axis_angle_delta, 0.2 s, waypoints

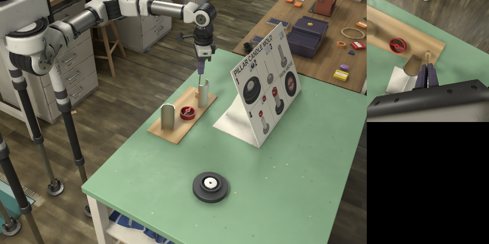R 601 439 140, 0 0 -100, -64 77 0, 5. Camera 1141 -587 935, -37 63 -68, 84 53 3

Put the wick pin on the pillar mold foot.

position: 0.0 0.0 -0.1; rotation: 0.07 0.62 -0.78 0.4; gripper: 0.0
